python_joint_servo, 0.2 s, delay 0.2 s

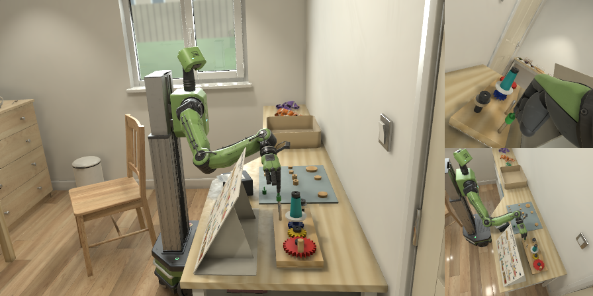R joints 28 58 84 -95 69, 479 -665 122, 10 -33 -94, 2 -94 33, 0, tips 21 44 80, 17 48 125, 6 44 74, -10 40 66. Torso joints 546. Base. Camera 442 -1955 737, -12 94 -32, 99 10 -6
arm.servo_j([0.496, 1.004, 1.475, -1.657, 1.203])
arm.gripper.move(0.000)
arm.move_thumb(0.021, 0.044, 0.080)
arm.move_index(0.017, 0.048, 0.125)
arm.move_middle(0.006, 0.044, 0.074)
arm.move_ring(-0.010, 0.040, 0.066)
torso.move(0.546)
base.move(0.000, 0.000, 0.000)

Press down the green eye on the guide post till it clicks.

arm.servo_j([0.487, 0.996, 1.461, -1.633, 1.207])
arm.move_thumb(0.021, 0.044, 0.081)
arm.move_ring(-0.010, 0.040, 0.067)
